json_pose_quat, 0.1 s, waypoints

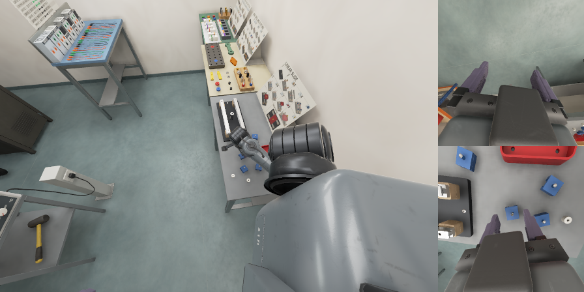R 122 -482 922, -23 -19 -96, -62 79 0, 53. L 580 275 968, 0 0 -100, 0 -100 0, 94. Base. Head -77 60. Camera 175 -65 1673, 11 -49 -87, -98 -22 0
{"right": {"position": [0.122, -0.482, 0.922], "rotation": [0.141, 0.322, -0.935, 0.051], "gripper": 0.053}, "left": {"position": [0.580, 0.275, 0.968], "rotation": [0.000, 1.000, 0.000, 0.000], "gripper": 0.094}, "base": [0.000, 0.000, 0.000], "head": [-1.350, 1.050]}

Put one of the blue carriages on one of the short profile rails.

{"right": {"position": [0.122, -0.482, 0.916], "rotation": [0.139, 0.327, -0.933, 0.048]}, "left": {"position": [0.579, 0.275, 0.969]}, "base": [0.000, 0.001, 0.000], "head": [-1.349, 1.051]}
